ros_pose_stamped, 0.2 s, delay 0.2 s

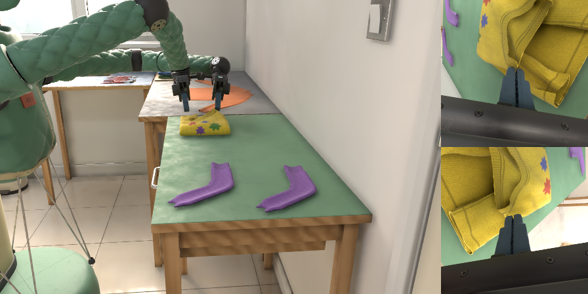R 646 218 839, 12 -76 -64, -4 -65 76, 1. L 770 220 839, -11 -76 -64, -5 65 -76, 1. Base. Camera 670 -1247 1220, 7 93 -35, 100 -8 0
right_pose: {position: {x: 0.6464, y: 0.2175, z: 0.8387}, orientation: {x: 0.906, y: 0.005, z: 0.062, w: 0.419}}
right_gripper: {position: 0.0009}
left_pose: {position: {x: 0.7703, y: 0.2199, z: 0.8392}, orientation: {x: 0.002, y: -0.907, z: 0.418, w: 0.059}}
left_gripper: {position: 0.0012}
base: {forward: 0.0000, left: 0.0000, turn_left: 0.000}

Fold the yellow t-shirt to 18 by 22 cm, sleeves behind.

right_pose: {position: {x: 0.6457, y: 0.2176, z: 0.8417}, orientation: {x: 0.910, y: 0.004, z: 0.061, w: 0.410}}
right_gripper: {position: 0.0055}
left_pose: {position: {x: 0.7725, y: 0.2226, z: 0.8318}, orientation: {x: 0.002, y: -0.909, z: 0.413, w: 0.058}}
left_gripper: {position: 0.0000}
